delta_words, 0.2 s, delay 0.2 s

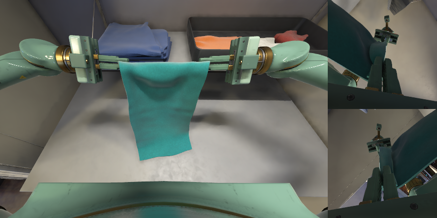R 108 198 282, -100 6 1, 4 83 -55, 5. L -108 199 284, 100 7 -1, 6 -82 56, 4. Base. Head 0 56. Camera 563, 0 83 56, 100 0 0

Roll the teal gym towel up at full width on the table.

R up 5 away 5 tipnear 17 cw 1 open 1 L up 5 away 5 tipnear 17 ccw 1 close 4 E501500
